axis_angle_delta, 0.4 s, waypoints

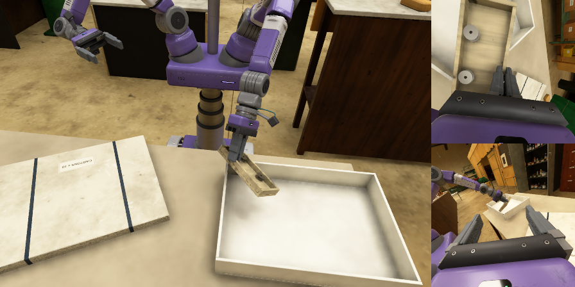R 402 -307 358, 52 85 -7, 84 -53 -15, 94. L 656 145 175, 59 -17 -79, 57 -61 56, 8. Camera 1249 134 763, -74 -6 -67, -11 99 3

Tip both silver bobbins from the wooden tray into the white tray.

right position: 0.0 0.0 0.0
left position: 0.2 1.8 0.6; rotation: -0.81 -0.30 0.50 16.9; gripper: 0.0
